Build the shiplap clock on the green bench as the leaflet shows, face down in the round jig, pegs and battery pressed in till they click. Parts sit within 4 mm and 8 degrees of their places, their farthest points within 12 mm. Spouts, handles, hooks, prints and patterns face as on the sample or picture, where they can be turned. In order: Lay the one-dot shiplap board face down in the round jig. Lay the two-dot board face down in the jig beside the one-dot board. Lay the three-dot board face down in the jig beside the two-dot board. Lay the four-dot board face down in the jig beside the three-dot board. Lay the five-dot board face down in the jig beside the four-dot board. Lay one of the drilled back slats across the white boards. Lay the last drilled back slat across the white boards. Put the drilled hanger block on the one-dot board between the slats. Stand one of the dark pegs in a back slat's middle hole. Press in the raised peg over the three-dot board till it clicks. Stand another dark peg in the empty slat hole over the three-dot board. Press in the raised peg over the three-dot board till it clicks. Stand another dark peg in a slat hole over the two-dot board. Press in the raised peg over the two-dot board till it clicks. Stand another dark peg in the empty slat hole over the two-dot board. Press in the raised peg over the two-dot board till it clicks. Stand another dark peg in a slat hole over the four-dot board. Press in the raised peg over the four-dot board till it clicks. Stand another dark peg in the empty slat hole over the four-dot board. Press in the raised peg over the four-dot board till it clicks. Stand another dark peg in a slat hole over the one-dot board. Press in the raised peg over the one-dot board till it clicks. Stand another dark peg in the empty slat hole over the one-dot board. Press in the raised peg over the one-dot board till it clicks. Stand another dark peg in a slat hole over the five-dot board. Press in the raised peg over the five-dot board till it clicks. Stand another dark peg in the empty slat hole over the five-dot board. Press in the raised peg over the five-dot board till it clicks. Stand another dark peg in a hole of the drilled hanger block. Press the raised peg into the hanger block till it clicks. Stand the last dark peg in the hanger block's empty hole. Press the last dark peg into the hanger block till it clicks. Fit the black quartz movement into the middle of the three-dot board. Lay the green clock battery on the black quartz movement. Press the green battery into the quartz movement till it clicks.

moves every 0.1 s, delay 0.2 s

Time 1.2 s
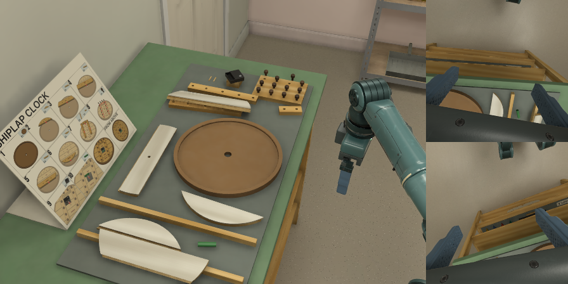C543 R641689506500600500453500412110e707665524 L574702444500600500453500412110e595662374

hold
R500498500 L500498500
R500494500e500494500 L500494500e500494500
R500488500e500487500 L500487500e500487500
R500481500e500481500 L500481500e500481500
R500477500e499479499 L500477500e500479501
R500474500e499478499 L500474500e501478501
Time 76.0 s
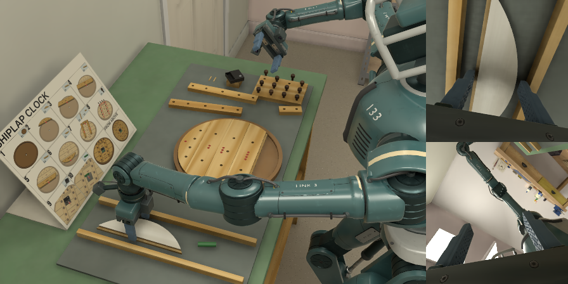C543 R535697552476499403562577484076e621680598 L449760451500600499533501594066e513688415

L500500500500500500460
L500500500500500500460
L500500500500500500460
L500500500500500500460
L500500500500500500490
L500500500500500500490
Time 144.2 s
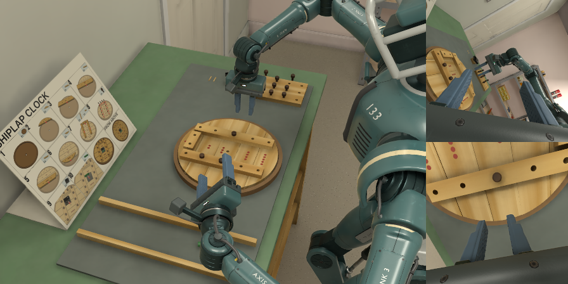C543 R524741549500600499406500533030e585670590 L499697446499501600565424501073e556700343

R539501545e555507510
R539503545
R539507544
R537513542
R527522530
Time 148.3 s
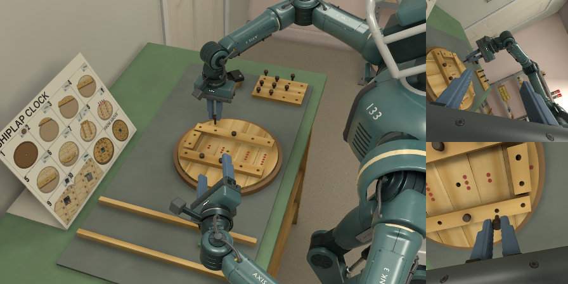C543 R499740539500600500406501533013e563669575 L499697447499501600565424501073e556700343

hold
R501507500
R501514499
R501517500
R500516500
R500514500
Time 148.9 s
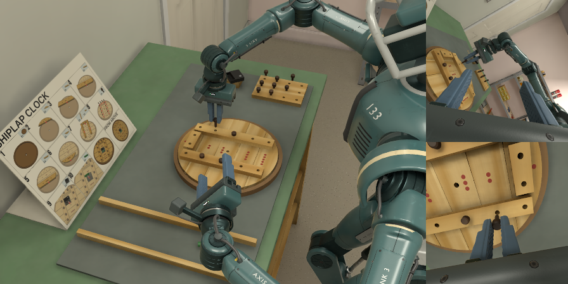C543 R500743539500600499406501533013e563670575 L499698447499501600565424501073e556700343

R500512500
R500510500
R501510500500500500513
R500510500
hold
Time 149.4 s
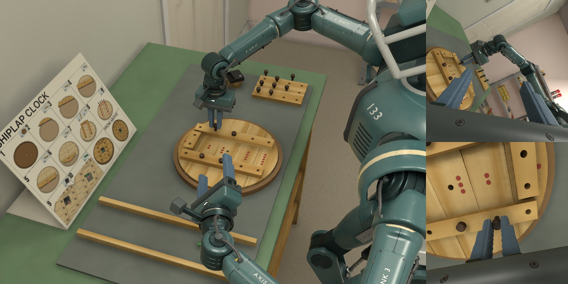C543 R500749539500600500406500534013e562673575 L499697446499501600565424501073e556700343

hold
R501498499
R500491500
R500485500
R500486500
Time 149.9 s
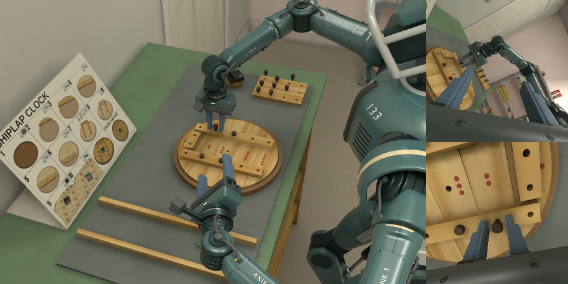C543 R500750539500600499406500534026e562674575 L499698447499501600565424501073e556700343

R500492500
hold
R500499500
R500499500500500500474
hold
hold
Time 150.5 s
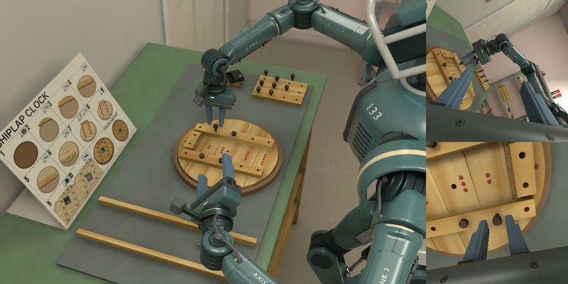C543 R500746539500600499406500533026e563672575 L499698447499501600565424501073e556700343

hold
hold
hold
R500501500
R500506500
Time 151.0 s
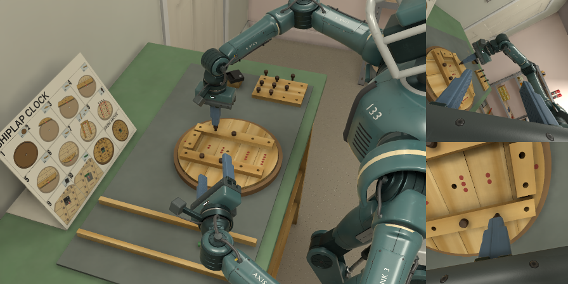C543 R500745539500600499406500533000e563672575 L499697447499501600565424501073e556700343

R500511500
R500513500
R501515500
R501518501
R501522501
